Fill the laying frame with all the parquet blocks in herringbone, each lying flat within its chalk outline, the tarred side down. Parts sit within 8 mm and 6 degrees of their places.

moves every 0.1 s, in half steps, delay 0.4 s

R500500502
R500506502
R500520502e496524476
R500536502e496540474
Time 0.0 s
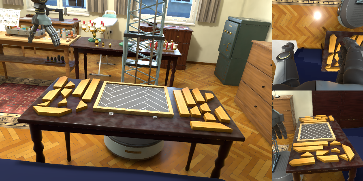C526 R350589598500600500600500496152t500408676i530590678m500590678r470590678e399432659

R500550502e496550472
R500542502e498544472
R500538502e498542476
R500538502e499544478
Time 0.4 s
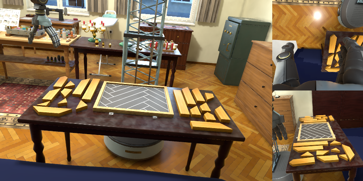C526 R350592598500600500600500496152t500408676i530590678m500590678r470590678e399433659

R501542504e499548478
R500542502e499548478
R500534502e499542480
R502520502e499528480
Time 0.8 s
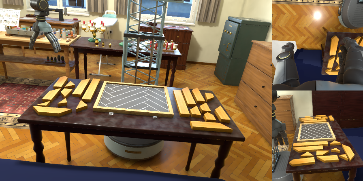C526 R350601598500600500600500496152t500408676i530590678m500590678r470590678e399442659

hold
hold
hold
hold
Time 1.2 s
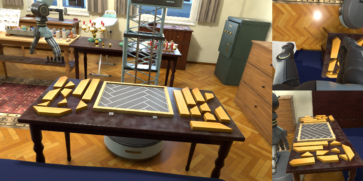C526 R350609598500600500600500496152t500408676i530590678m500590678r470590678e399451659

R500502502500502500500
R507504491500512500500t500503500i500497500m500497500r500497500
R517504477500524500500t500507500i500493500m500493500r500493500
R528506459500540500500t500510500i500490500m500490500r500490500
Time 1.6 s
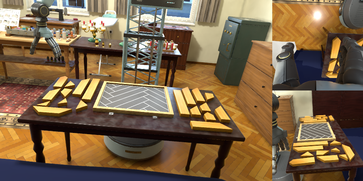C526 R350609598500600500600500496152t500408676i530590678m500590678r470590678e399451659

R534506448500552500500t500510499i500490499m500490499r500490499
R539508441500562500500t500509499i500490499m500490499r500490499
R541508439500566500500t500508500i500490500m500490500r500490500
R541508439500568500500t500507500i500490500m500490500r500490500e512492395
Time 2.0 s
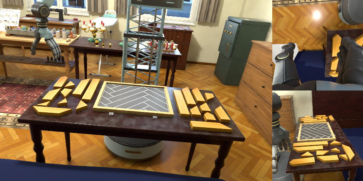C526 R353609593500600500598500479145t500414677i530583679m500583679r470583679e399450653

R541508437500570500500t500507500i500489500m500489500r500489500e514498397
R543512438500570500500t500507500i500489500m500489500r500489500
R543512437500568500500t500507499i500488500m500488500r500488500
R541512437500568500500t500508499i500488500m500488500r500488500
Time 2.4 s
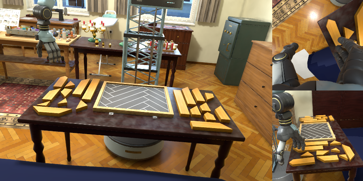C526 R362611579500600500577500436122t500424676i530570678m500570678r470570678e401445635

R541512439500568500500t500509500i500488500m500488500r500488500
R541514439500568500500t500509500i500489500m500489500r500489500
R541516437500568500500t500510500i500489500m500489500r500489500
R541518437500570500500t500511500i500488500m500488500r500488500
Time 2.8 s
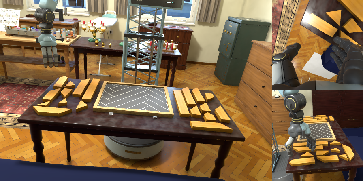C526 R371613565500600500534500406100t500433676i530556678m500556678r470556678e405443616

R541518437500570500500t500511500i500488500m500488500r500488500
R541518437500568500500t500510500i500490500m500490500r500490500
R543520438500568500500t500511500i500495500m500495500r500495500
R543522438500568500500t500511500i500497500m500497500r500497500
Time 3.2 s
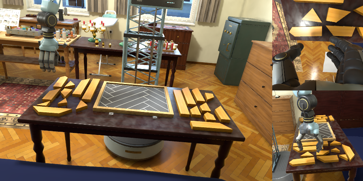C526 R378616553500600500490500401080t500441676i530544678m500544678r470544678e410443602

R541522437498568502500t500512500i500498500m500498500r500498500
R541524437498568502500t500502500
R543524437500568500500t500509498i500494499m500494499r500494499
R541526439500568500500t500502500i500499500m500499500r500499500e558546422
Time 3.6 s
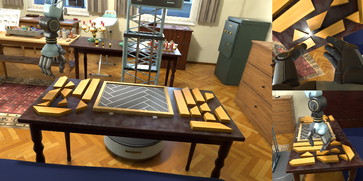C526 R387620539500600500441501419057t500453676i530534678m500534678r470534678e419446584

R541528439500568502500t500505500i500501500m500501500r500501500e561550423
R541528437498568502500t500506499i500499500m500499500r500499500e569550422
R541526437498568500500t500514497i500494499m500494499r500494499e569552426
R540526443498562500500t500501500i500501500m500501500r500501500e566556433
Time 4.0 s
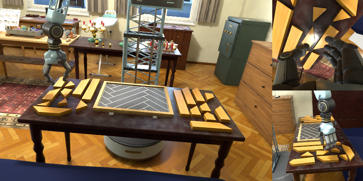C526 R396625525500600500409500458045t500462675i530530678m500530678r470530678e429450568

R533522450500552502500e560552444
R527518463500538502500e552546455
R516510475498526500500e537538468
R509508491e525530480
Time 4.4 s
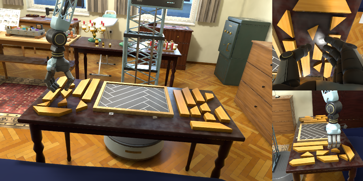C526 R405631511500600500400500508034t500471674i530528677m500528677r470528677e441457555

R502502500e516526485
R501502504500500500500e513522490
Re511522490
hold
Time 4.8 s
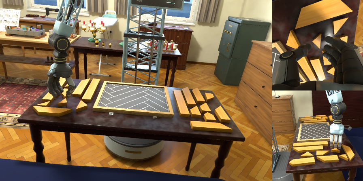C526 R410634503500600500406500534042t500466675i530532678m500532678r470532678e450463547

hold
hold
R501500504
R499500506
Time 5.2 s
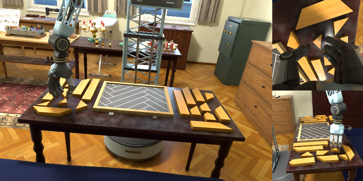C526 R410634503500600500406500534042t500466675i530532678m500532678r470532678e450463547

hold
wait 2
R505524503
R507546505
R507558505
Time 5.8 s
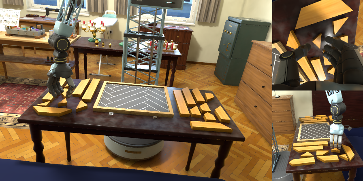C526 R409634504500600500406500534042t500466675i530532678m500532678r470532678e450463547

R504550501
R503536504
R500522502t500501500i500499500m500499500r500499500
R501512504t500504500i500496500m500496500r500496500
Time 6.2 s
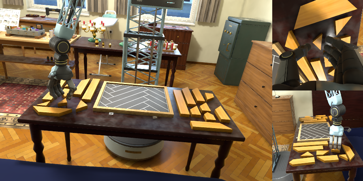C526 R410639504500600500406500534042t500466675i530532678m500532678r470532678e450467547

R500506502t500508500
Rt500504500i500496500m500496500r500496500
Rt500504500i500496500m500496500r500496500
Rt500501500i500496500m500496500r500496500
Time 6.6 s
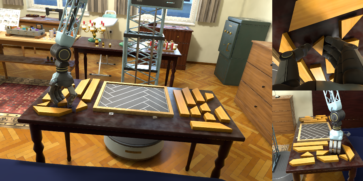C526 R411648504500600500406500534042t500466675i530531678m500531678r470531678e449475546

Rt500499500i500496500m500496500r500496500
Rt500501500i500501500m500501500r500501500
Rt500506499i500499500m500499500r500499500
R500500502t500510497i500498499m500498499r500498499
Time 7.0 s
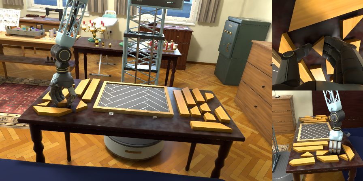C526 R411648504500600500406500534034t500470676i530527678m500527678r470527678e449475546

R498488502t500510497i500496499m500496499r500496499
R501468504t500508498
R508446511500502502500t500502500i500498500m500498500r500499500
R520436521500508502500t500501500i500498500m500498500r500499500
R534442537502518502500t500496502i500501501m500501501r500501501
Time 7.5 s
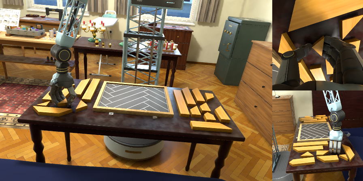C526 R411648504500600500406500534032t500471675i530527678m500526678r470526678e449475546

R528468534502516502500t500497502
R513492518t500501500i500499500m500499500r500499500
Rt500500501i500499500m500499500r500499500
Rt500502500
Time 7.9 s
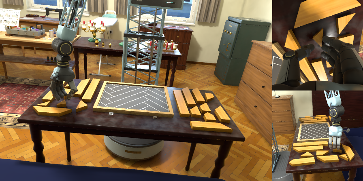C526 R413636506499600500407499538022t500477674i530523677m500523677r470523677e452460546

Rt500498501m500501500r500501500
R497500496500498500500t500496500i500503500m500503500r500503500
R486500476500494498500t500492500i500506500m500507500r500506500
R475500459500490498500t500490500i500509500m500509500r500508500
